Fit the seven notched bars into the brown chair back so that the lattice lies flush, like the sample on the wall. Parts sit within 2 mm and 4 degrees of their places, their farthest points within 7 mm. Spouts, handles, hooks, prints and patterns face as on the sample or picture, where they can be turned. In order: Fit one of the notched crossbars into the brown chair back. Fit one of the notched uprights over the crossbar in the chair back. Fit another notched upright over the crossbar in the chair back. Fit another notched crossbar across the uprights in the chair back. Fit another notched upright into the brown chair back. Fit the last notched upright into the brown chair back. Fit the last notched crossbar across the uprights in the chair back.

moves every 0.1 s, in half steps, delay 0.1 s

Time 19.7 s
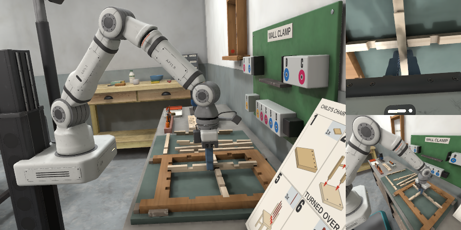C512 R520586448500600500498500400014e456469479

hold
hold
R500512500
R500500500
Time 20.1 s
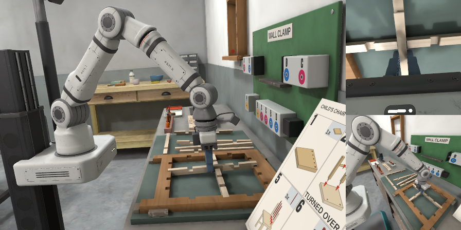C512 R520587448503600500498500400014e456469479

R500498500
R498500500499500506500
R500504500497500505500
R500510500497500505500
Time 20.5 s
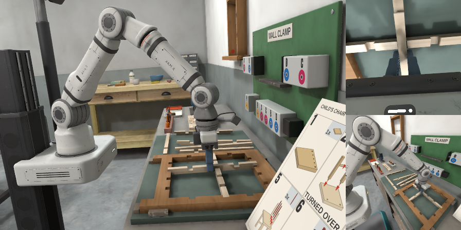C512 R520587448501600500498500400014e456469479

R500518500501500504500
R500524500507500505500
R500530500502500510500
R500536500494500513500
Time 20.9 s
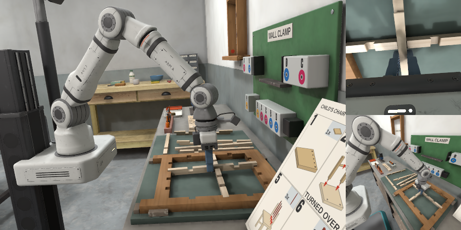C512 R520587448502600501498501400014e456469479

R500534502499500506500
R500534502507500503500
hold
R500532502499500504500
